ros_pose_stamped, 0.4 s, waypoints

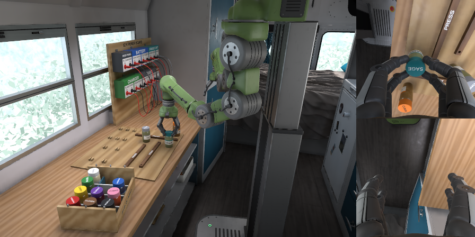R 151 -595 169, 0 0 -100, 100 2 0, 126, tips 18 -74 147, 18 74 147, -18 74 147, -18 -74 147. L 383 -116 88, 0 0 -100, 100 6 0, 26, tips 18 21 146, 18 -21 147, -18 -20 147, -18 21 147. Base. Camera 169 1059 634, 13 -92 -37, -99 -14 0
right_pose: {position: {x: 0.1506, y: -0.5949, z: 0.1691}, orientation: {x: -0.699, y: -0.715, z: -0.001, w: 0.002}}
right_gripper: {position: 0.1261}
right_thumb: {thumb_x: 0.0184, thumb_y: -0.0739, thumb_z: 0.1467}
right_index: {index_x: 0.0184, index_y: 0.0737, index_z: 0.1467}
right_middle: {middle_x: -0.0184, middle_y: 0.0737, middle_z: 0.1467}
right_ring: {ring_x: -0.0184, ring_y: -0.0737, ring_z: 0.1467}
left_pose: {position: {x: 0.3826, y: -0.1162, z: 0.0876}, orientation: {x: -0.684, y: -0.729, z: 0.001, w: 0.001}}
left_gripper: {position: 0.0261}
left_thumb: {thumb_x: 0.0182, thumb_y: 0.0214, thumb_z: 0.1462}
left_index: {index_x: 0.0184, index_y: -0.0207, index_z: 0.1467}
left_middle: {middle_x: -0.0184, middle_y: -0.0203, middle_z: 0.1466}
left_ring: {ring_x: -0.0184, ring_y: 0.0207, ring_z: 0.1467}
base: {forward: 0.0000, left: 0.0000, turn_left: 0.000}

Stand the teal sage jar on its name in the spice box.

right_pose: {position: {x: 0.1504, y: -0.5950, z: 0.1691}, orientation: {x: -0.699, y: -0.715, z: -0.001, w: 0.002}}
right_ring: {ring_x: -0.0184, ring_y: -0.0736, ring_z: 0.1467}
left_pose: {position: {x: 0.3821, y: -0.1155, z: 0.0859}, orientation: {x: -0.684, y: -0.729, z: 0.000, w: 0.001}}
left_gripper: {position: 0.0058}
left_thumb: {thumb_x: 0.0182, thumb_y: 0.0084, thumb_z: 0.1416}
left_index: {index_x: 0.0184, index_y: -0.0005, index_z: 0.1389}
left_middle: {middle_x: -0.0184, middle_y: -0.0003, middle_z: 0.1390}
left_ring: {ring_x: -0.0184, ring_y: -0.0002, ring_z: 0.1392}
